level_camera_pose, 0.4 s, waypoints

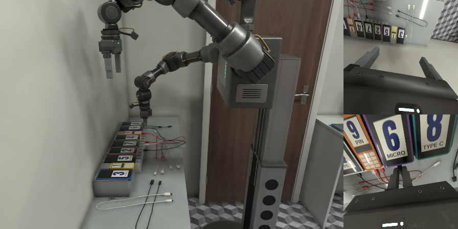R -169 599 1422, 1 100 -1, -2 1 100, 11. L -220 162 919, 0 100 0, -6 0 -100, 110. Base. Camera 1502, 0 34 94, 100 0 0
R458650605501600499498501600011 L445541480500600500494500400110 B500500500

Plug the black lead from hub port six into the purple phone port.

R456650606500600499498501600000
